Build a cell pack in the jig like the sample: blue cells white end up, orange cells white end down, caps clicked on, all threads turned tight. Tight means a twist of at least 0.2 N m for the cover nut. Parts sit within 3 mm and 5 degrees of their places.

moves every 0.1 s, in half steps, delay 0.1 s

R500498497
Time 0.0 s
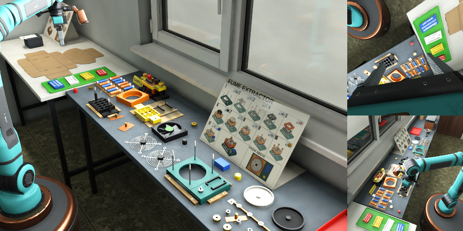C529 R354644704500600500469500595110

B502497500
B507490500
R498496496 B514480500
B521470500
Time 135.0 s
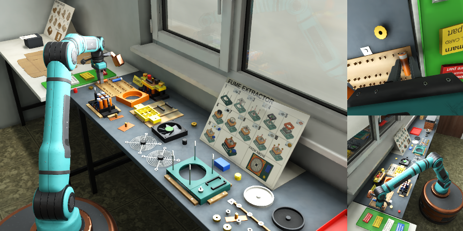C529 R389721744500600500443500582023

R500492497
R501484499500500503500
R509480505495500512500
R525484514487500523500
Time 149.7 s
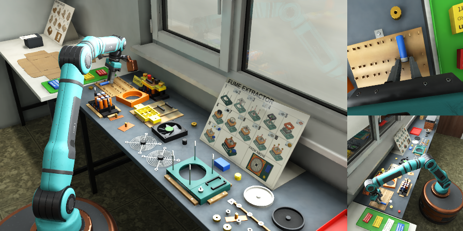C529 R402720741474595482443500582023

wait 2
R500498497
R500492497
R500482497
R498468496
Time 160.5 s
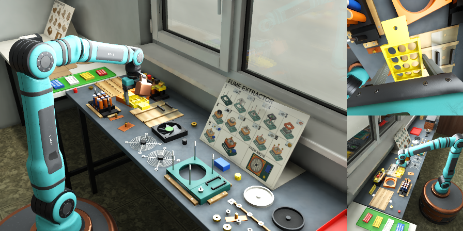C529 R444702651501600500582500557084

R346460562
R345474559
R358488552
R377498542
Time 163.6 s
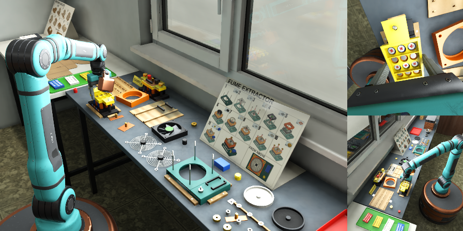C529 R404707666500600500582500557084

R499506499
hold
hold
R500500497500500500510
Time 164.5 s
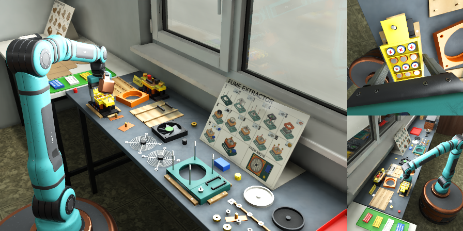C529 R405709666500600500582500557090

R501478493
R512462481
R525450464
R545448439500504500500
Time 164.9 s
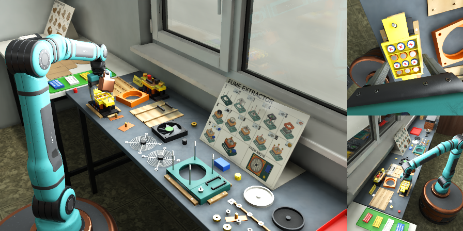C529 R406705665500600500582500557090

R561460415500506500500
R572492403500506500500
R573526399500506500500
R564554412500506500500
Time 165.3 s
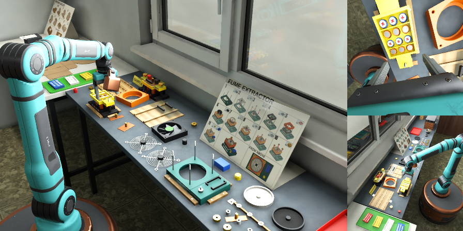C529 R416700652499600500584500555090

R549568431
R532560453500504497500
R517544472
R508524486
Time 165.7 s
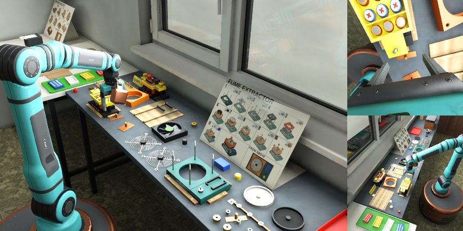C529 R424711642500600500585500552090

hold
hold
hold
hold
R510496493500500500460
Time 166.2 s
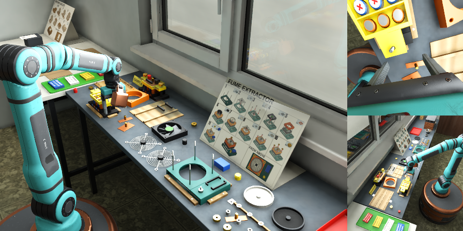C529 R424713641500600500585500552090

R523496486500500500460
R544494475500500500460
R558496469500502500460
R557498471500502500475
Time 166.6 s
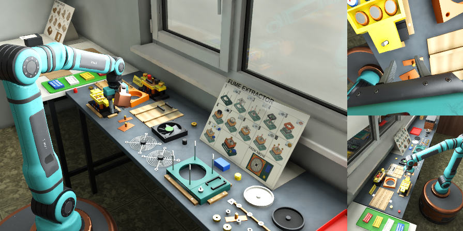C529 R429713639500600500585500552050

R544500475
R528500485
hold
hold
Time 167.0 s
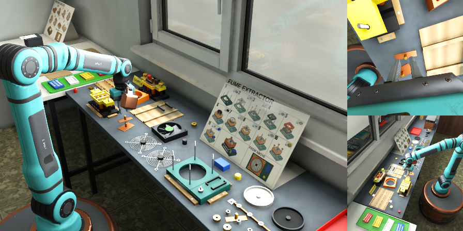C529 R436713635500600500586500551025

R500498497
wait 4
R499512499
R499528499
R499540499
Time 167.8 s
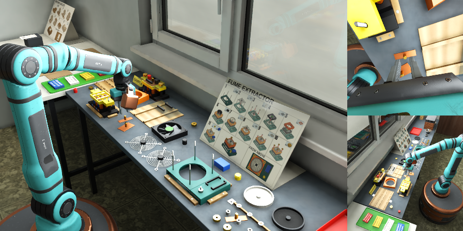C529 R436713635500600500586500551025

R499540499
R497532497
R499522499
hold
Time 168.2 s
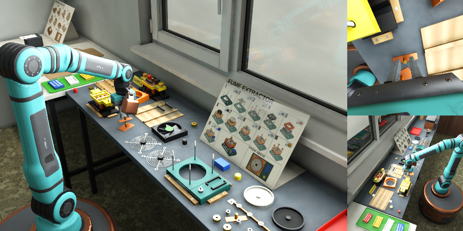C529 R436720635500600500586500551025

hold
hold
hold
R500498497500500500475
hold
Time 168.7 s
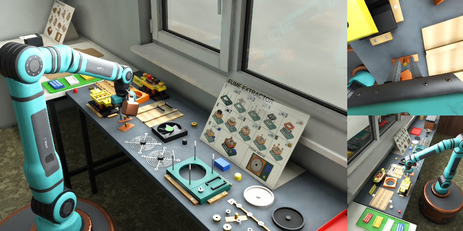C529 R436721635500600500586500551025

hold
hold
R499494499
R499488499
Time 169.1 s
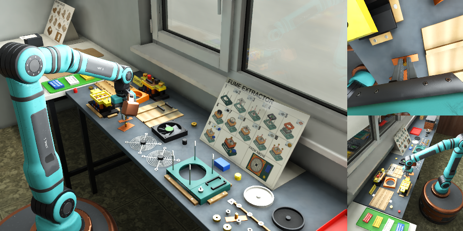C529 R436721635500600500586500551010

R494474500
R489454506
R478430518
R465406533
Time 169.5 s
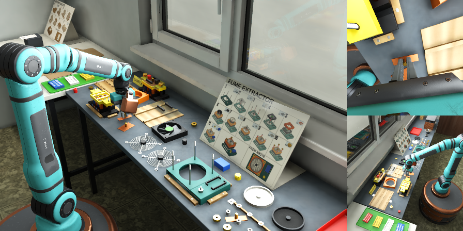C529 R435717636500600500586500551010

R447392549
R429386568500498500500
R415396584501496501500
R401414599501494501500
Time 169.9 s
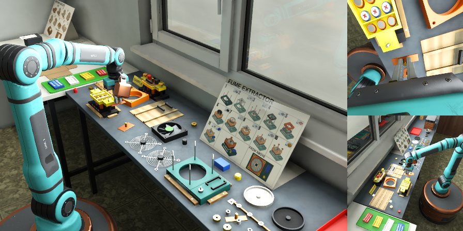C529 R427700645501600499586500552010

R394442609501494501500
R390474614501494501500
R399508608501494501500
R413534592501494501500
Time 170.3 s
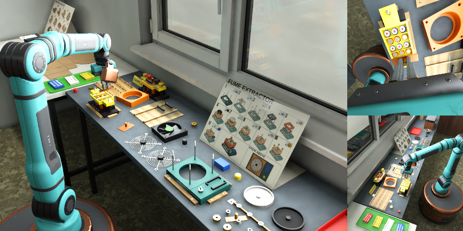C529 R410692662501600500584500554010

R435544568
R458542543
R477530522501498501500
R489518509
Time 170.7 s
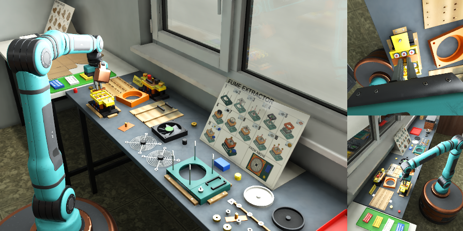C529 R400698673500600500583500556010

hold
hold
hold
hold
R498500496490500499500
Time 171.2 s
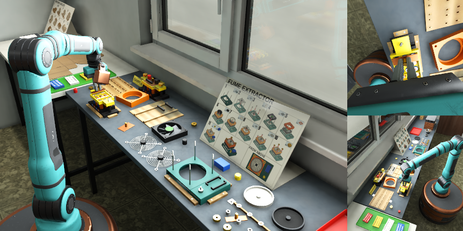C529 R399700674500600500582500557010

R500504494479500500500
R498506496474500498500
R499506499476500500500
R499504499
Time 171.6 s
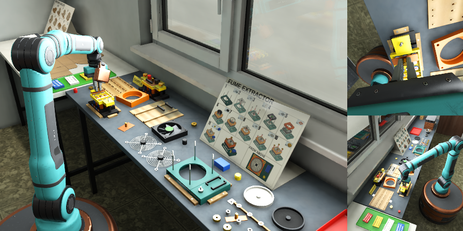C529 R399701674500600490582505556010

R499504499
R500502503
R500502506
R500502506508500500500
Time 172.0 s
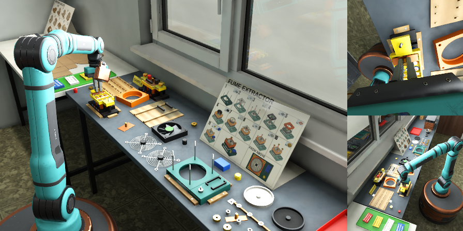C529 R399702674500599485582508556010

R500504503517500499500
R500504497524500500500
R498506496524500500500
R498504496517500499500
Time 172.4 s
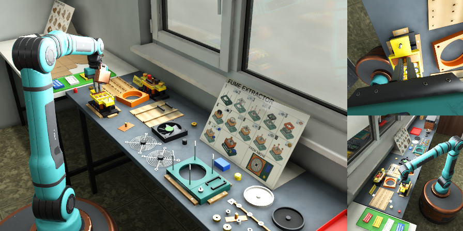C529 R399703674500600494582504557010

R498500496
hold
hold
hold
hold
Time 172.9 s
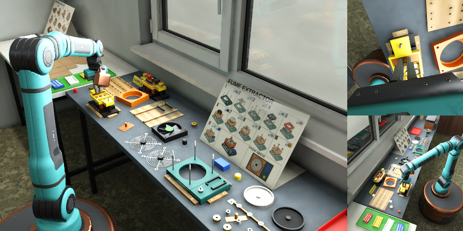C529 R399704674500600499582500557010

hold
R500498497
hold
hold
R500500497501500501515
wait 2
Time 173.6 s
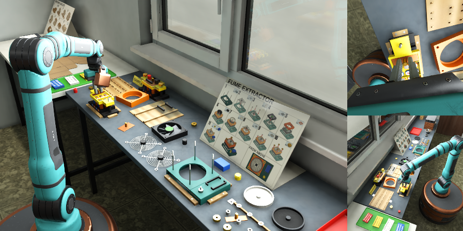C529 R399704674500600500582500557025

hold
R498492496
R502486491
R514480472
R533476446
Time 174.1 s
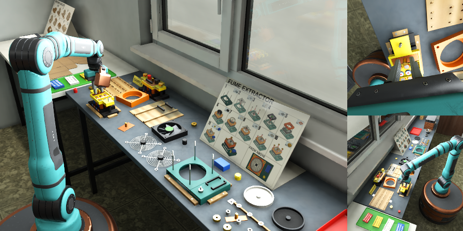C529 R400703673500600500582500557025

R554480414
R576490382
R590504360
R600516350
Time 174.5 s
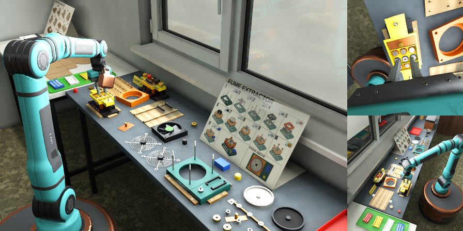C529 R407701662499600500582500557025

R602526347
R602534347
R598540354
R589544370
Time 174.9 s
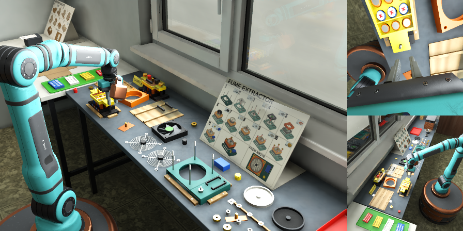C529 R426705636499600501582501557025

R572542398
R549534428
R529524459
R513512480500498497500
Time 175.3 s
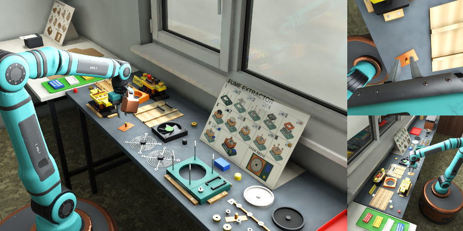C529 R437711621499600501582501557025

R505504491
hold
R499498499499500499500
R499498499
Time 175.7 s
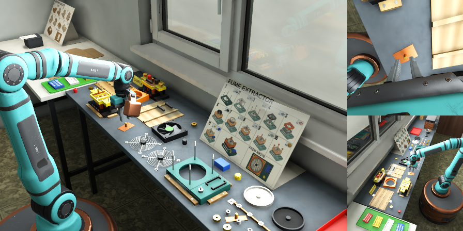C529 R439713619500600501582500558025

hold
R499500499
R501512499
R501528499
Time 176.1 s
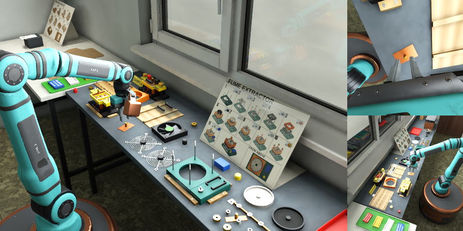C529 R439713619500600500582500557025

R501538499
R500540500
R499532499
R499522499
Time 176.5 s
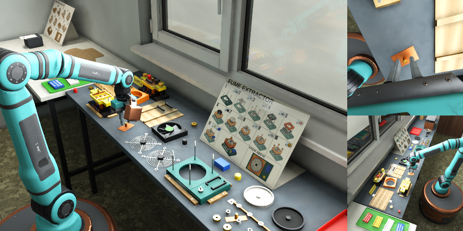C529 R439719619500600500582500557025

hold
hold
hold
hold
R499498499500500500475
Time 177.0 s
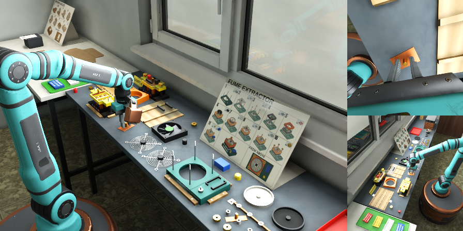C529 R439722619500600500582500557025

hold
hold
hold
R499494499
R499490499
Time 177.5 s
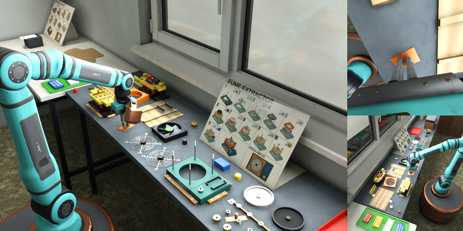C529 R439722619500600500582500557010

R497474503
R491456510
R480432525500504500500
R465410544500510500500
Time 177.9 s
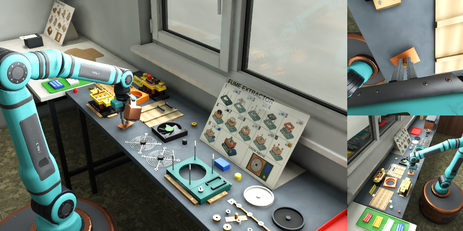C529 R438716620500600500582500557010

R449398567500514500500
R433398588501520501500
R420410608501522501500
R410426621501524501500
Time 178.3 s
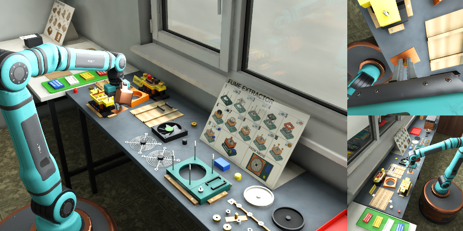C529 R430702631501600500587500550010

R405450630501524501500
R401474635501522501500
R408500627501518501500
R419520613501514501500
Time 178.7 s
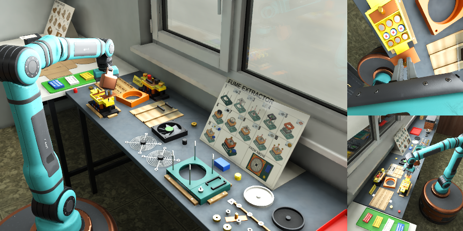C529 R415694651501600499592500538010

R439530585
R458532554
R476524529501502501500
hold
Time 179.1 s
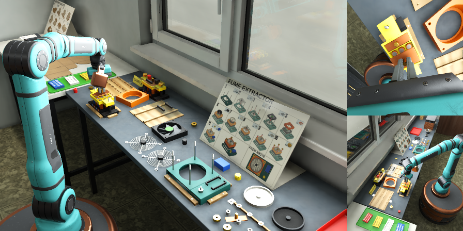C529 R405699665500600500594500534010

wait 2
R499498499
hold
R499498499
R497500500502500507500
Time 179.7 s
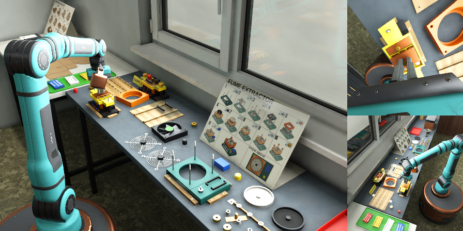C529 R404700666500600500594500533010

R496504502502500515500
R497504500502500518500
R499504499502500515500
R499504499502500510500
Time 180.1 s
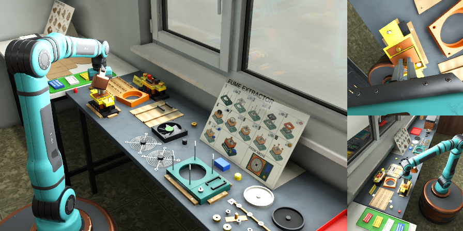C529 R404701667493600501594507533010

R500504497
R503502497
R510500495
R508500497500500494500
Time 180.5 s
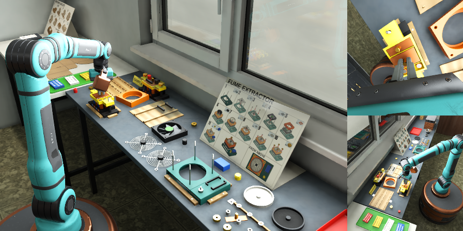C529 R404702666489599501594510533010

R504502498498500487500
R499504499498500482500
R496506499499500483500
R496504499500500489500
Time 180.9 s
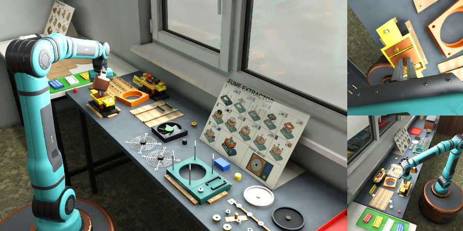C529 R405703666496600500594504533010

hold
R497500497500500497500
hold
hold
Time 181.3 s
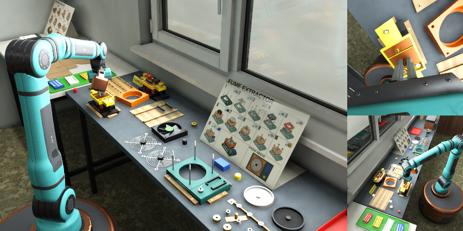C529 R405704666500600500594500533010

hold
R499500499500500500515
hold
hold
hold
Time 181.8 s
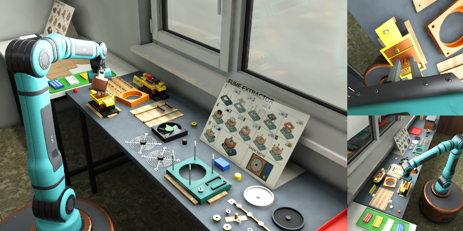C529 R405704666500600500594500533025

R500492494
R501486490
R509476473
R522464447
